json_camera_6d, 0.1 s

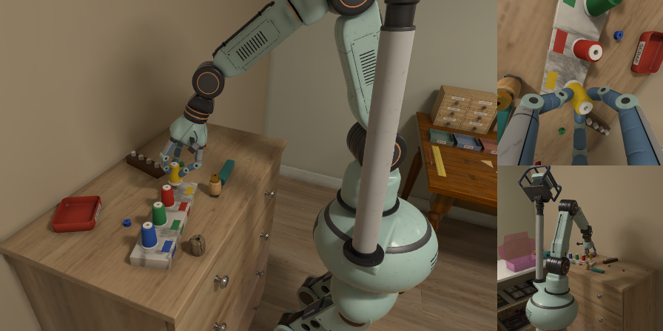R -191 8 862, -40 82 41, -89 -46 5, 24, tips 0 -19 147, 17 10 147, -18 10 146. Base. Camera 563, 6 -85 -52
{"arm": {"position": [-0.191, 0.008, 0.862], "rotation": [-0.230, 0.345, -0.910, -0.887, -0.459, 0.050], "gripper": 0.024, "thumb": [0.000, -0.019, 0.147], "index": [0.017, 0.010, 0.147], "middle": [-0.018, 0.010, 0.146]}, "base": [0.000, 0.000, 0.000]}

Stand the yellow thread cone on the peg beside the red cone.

{"arm": {"position": [-0.191, 0.018, 0.868], "rotation": [-0.231, 0.344, -0.910, -0.886, -0.460, 0.051], "gripper": 0.009, "thumb": [0.000, -0.007, 0.141], "index": [0.005, 0.002, 0.140], "middle": [-0.004, 0.003, 0.139]}, "base": [0.000, 0.000, 0.000]}
